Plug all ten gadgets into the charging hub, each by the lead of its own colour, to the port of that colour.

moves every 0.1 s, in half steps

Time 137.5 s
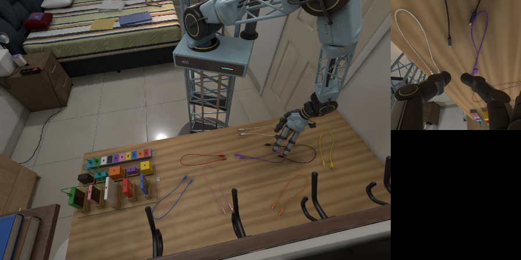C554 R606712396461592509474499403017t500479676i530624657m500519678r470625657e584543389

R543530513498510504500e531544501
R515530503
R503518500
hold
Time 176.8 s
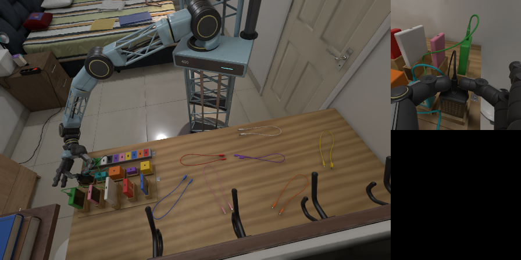C554 R344726344540531414409501458014t500479659i530606672m500517661r470601673e389620435

R500498497t500499499i500510493
Rt500501499i500512491r500512491
Ri500511491r500509493
hold
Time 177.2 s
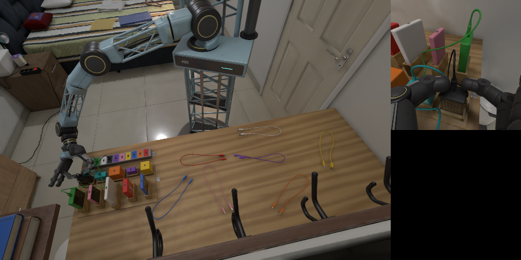C554 R344726344539536416409501458017t500479658i530621660m500519660r470621660e389615434

Rr500503497
Rt500502500i500504497m500497500r500502498
Rt500505500m500495500
Rm500495500
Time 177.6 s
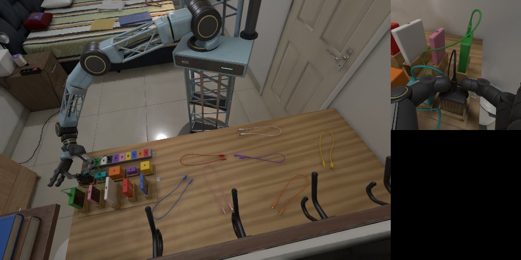C554 R344726344539536416409501458013t500480658i530623659m500517660r470622660e389615433

Rt500504500m500495500
Rt500503500m500495500
Rt500504498i500499501m500491496r500502498
Rt500512493i500494505m500479487r500499501
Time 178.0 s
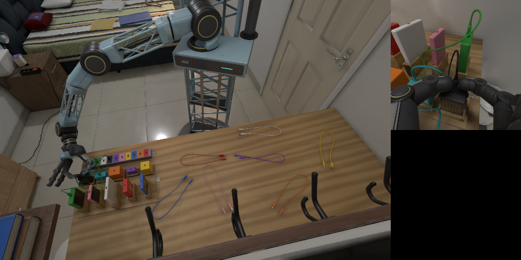C554 R344726344539536416409501458006t500483658i530624657m500513661r470622660e389615433

Rt500519487i500493506m500470477r500495504
Rt500520487i500493506m500469477r500492506
Ri500492506r500491507
Ri500492506r500492506
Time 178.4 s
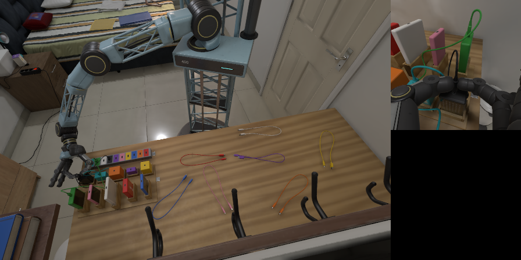C554 R344726344539536416409501458003t500485657i530617664m500511659r470614666e389615433

Ri500492506r500492505
Rt500519488i500492505r500496503
Ri500492505r500497502
R500500503493500498500i500495503r500496502
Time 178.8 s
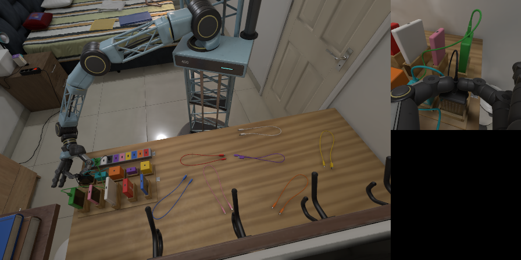C554 R344726344539536416409501458003t500485657i530606671m500511659r470608670e389615433

R498502504489500496500i500494503r500499501
R498510504r500499501
R501516502i500496502r500498501
R502520499i500496502r500500499
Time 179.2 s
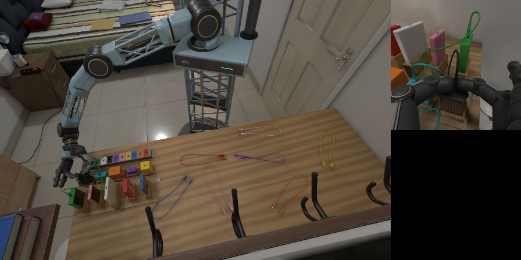C554 R343726344540531414409500458003t500485657i530601674m500511659r470606672e389621435

R503522500
hold
R502514499i500497501r500507496
hold
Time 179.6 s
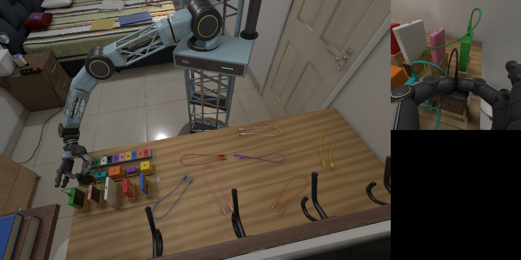C554 R343727344540531414409500458003t500485657i530597675m500511659r470601674e390622435

hold
R502508499t500518489m500471479r500505497
R502502499t500510494i500509495m500482488r500505496
R501500502t500497500i500520489m500500497r500513490
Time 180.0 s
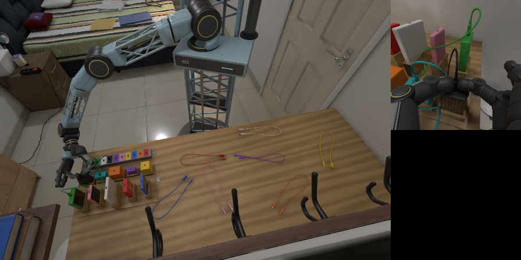C554 R343727344540532414409500458003t500485657i530597675m500512659r470608670e389622435

R499498506t500489502i500520488m500511500r500510492
R496496511t500488502i500516489m500513500r500512491
R492492519t500490501i500508494m500513502r500509492
R490484526t500496500i500507494m500506501
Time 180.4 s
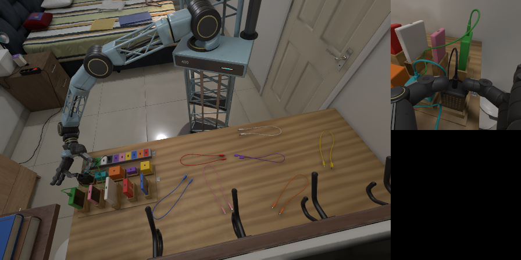C554 R342726347540531414409500458025t500475658i530615666m500523660r470622659e389621437

R486470531m500501501
R484442532i500505496r500505496
R489422529i500504497r500505496
R493442518i500505496m500499500
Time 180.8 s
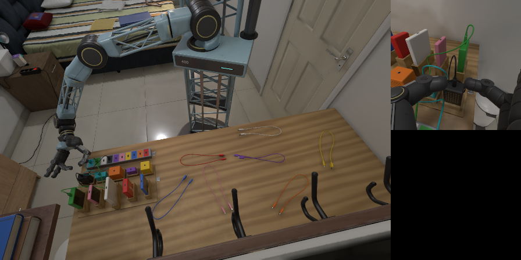C554 R339715353540531414409500458027t500474658i530619662m500524660r470622659e386608441

Ri500505495
Ri500504496
hold
Ri500505496
